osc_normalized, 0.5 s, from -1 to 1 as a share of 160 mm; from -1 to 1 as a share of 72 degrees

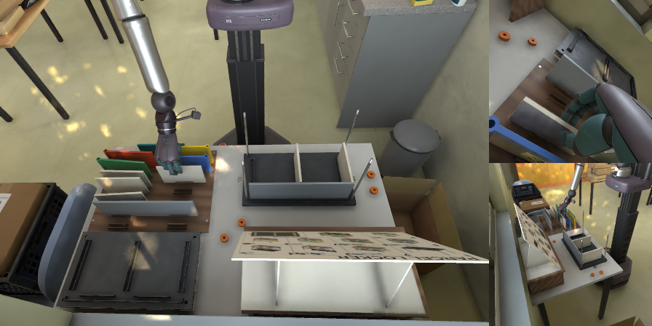R 502 -225 103, 0 0 -100, 100 0 0, 13, tips 15 33 124, 24 61 126, 7 61 125, -10 40 66, -22 39 59. Base. Camera 1058 71 917, -57 -6 -82, -3 100 -6

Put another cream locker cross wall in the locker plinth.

[0.000, 0.000, 0.000, 0.000, 0.000, 0.000, 1.00, 0.000, 0.035, 0.001, -0.005, -0.052, -0.004, -0.005, -0.028, -0.005, 0.000, 0.000, 0.000, 0.000, 0.000, 0.000, 0.000, 0.000, 0.000]
